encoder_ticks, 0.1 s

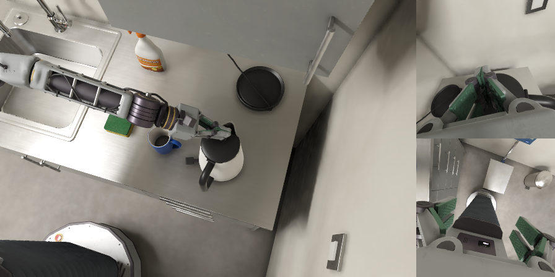R joints 137 23 -91 102 -44 97 -98, 351 22 1394, 0 0 -100, 0 -100 0, 112. L joints 36 108 -52 103 72 -14 33, 591 674 1166, 87 14 -48, 17 -99 1, 0. Torso joints 431. Camera 689 383 2035, -14 29 -95, 95 30 -5
3607,2312,1014,3211,1549,3157,930,112,2462,3280,1459,3221,2862,1887,2429,0,431

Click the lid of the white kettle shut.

3607,2311,1014,3209,1549,3157,930,112,2457,3275,1459,3219,2869,1881,2422,0,431
